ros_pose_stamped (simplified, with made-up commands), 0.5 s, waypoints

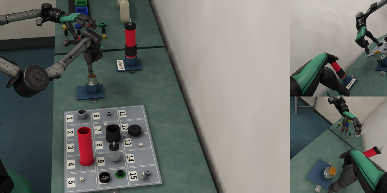R 544 -56 122, 0 0 -100, 40 92 0, 70, tips 15 -12 123, 15 102 125, 6 44 75, -10 40 66, -21 39 59. L 620 166 154, 39 -60 -70, -39 59 -71, 96, tips 15 12 123, 21 -106 124, 4 -106 125, -12 -107 122, -28 -104 102. Base. Camera -124 -1665 1184, 41 71 -58, 86 -50 0
right_pose: {position: {x: 0.5437, y: -0.0559, z: 0.1219}, orientation: {x: -0.203, y: -0.979, z: 0.000, w: 0.002}}
right_gripper: {position: 0.0699}
right_thumb: {thumb_x: 0.0149, thumb_y: -0.0122, thumb_z: 0.1228}
right_index: {index_x: 0.0153, index_y: 0.1020, index_z: 0.1249}
right_middle: {middle_x: 0.0062, middle_y: 0.0435, middle_z: 0.0752}
right_ring: {ring_x: -0.0100, ring_y: 0.0401, ring_z: 0.0658}
right_little: {little_x: -0.0212, little_y: 0.0392, little_z: 0.0592}
left_pose: {position: {x: 0.6202, y: 0.1655, z: 0.1542}, orientation: {x: -0.265, y: 0.884, z: -0.370, w: 0.109}}
left_gripper: {position: 0.0960}
left_thumb: {thumb_x: 0.0151, thumb_y: 0.0120, thumb_z: 0.1231}
left_index: {index_x: 0.0211, index_y: -0.1057, index_z: 0.1242}
left_middle: {middle_x: 0.0040, middle_y: -0.1062, middle_z: 0.1253}
left_ring: {ring_x: -0.0125, ring_y: -0.1069, ring_z: 0.1215}
left_little: {little_x: -0.0281, little_y: -0.1044, little_z: 0.1022}
base: {forward: 0.0000, left: 0.0000, turn_left: 0.000}

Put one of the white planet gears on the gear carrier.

right_pose: {position: {x: 0.5347, y: -0.0912, z: 0.1328}, orientation: {x: -0.268, y: -0.963, z: 0.000, w: 0.002}}
right_gripper: {position: 0.0427}
right_thumb: {thumb_x: 0.0150, thumb_y: 0.0086, thumb_z: 0.1166}
right_index: {index_x: 0.0150, index_y: 0.0863, index_z: 0.1189}
right_middle: {middle_x: 0.0057, middle_y: 0.0433, middle_z: 0.0754}
right_ring: {ring_x: -0.0100, ring_y: 0.0400, ring_z: 0.0654}
right_little: {little_x: -0.0217, little_y: 0.0393, little_z: 0.0585}
left_pose: {position: {x: 0.6201, y: 0.1655, z: 0.1542}, orientation: {x: -0.265, y: 0.884, z: -0.370, w: 0.109}}
base: {forward: 0.0000, left: 0.0001, turn_left: 0.000}
